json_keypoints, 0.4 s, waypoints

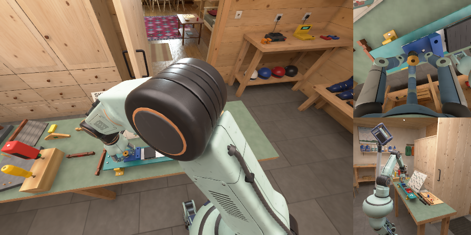R 312 412 104, 0 0 -100, -80 -60 0, 21, tips 0 -18 146, 18 12 146, -13 8 147. Base. Head -9 52. Camera 47 199 678, 61 -9 -78, -15 -99 0
{"arm": {"points": [311.9, 412.0, 223.8, 328.4, 423.8, 103.8, 295.6, 399.3, 103.9], "thumb": [0.0, -18.2, 146.1], "index": [18.5, 11.6, 146.3], "middle": [-13.5, 7.7, 146.6]}, "base": [0.0, 0.0, 0.000], "head": [-0.150, 0.901]}

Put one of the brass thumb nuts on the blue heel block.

{"arm": {"points": [311.8, 413.0, 216.0, 323.4, 419.6, 96.0, 301.9, 403.7, 96.0], "thumb": [0.0, -9.5, 142.4], "index": [6.7, 3.0, 139.8], "middle": [-5.1, 4.7, 142.8]}, "base": [0.5, 0.4, 0.000]}
